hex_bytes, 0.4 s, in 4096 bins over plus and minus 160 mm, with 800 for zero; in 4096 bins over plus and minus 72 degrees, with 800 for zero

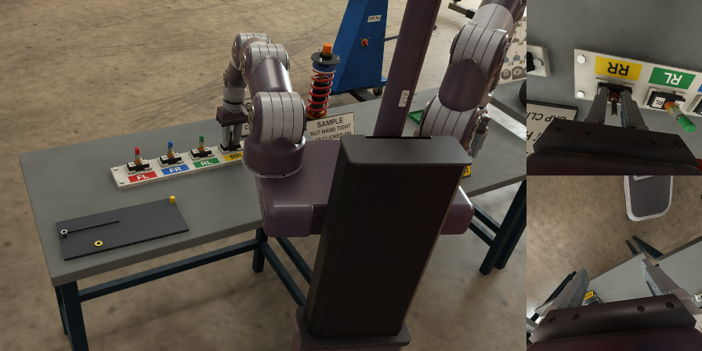R 607 784 1209, 0 100 0, -99 0 -12, 94. L -15 962 1445, 0 100 0, -89 0 -46, 27. Base. Camera 1013, 6 60 80, 100 -9 0

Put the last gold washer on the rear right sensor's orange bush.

8067FF7FF80080080000080381175A800800800B68800800800
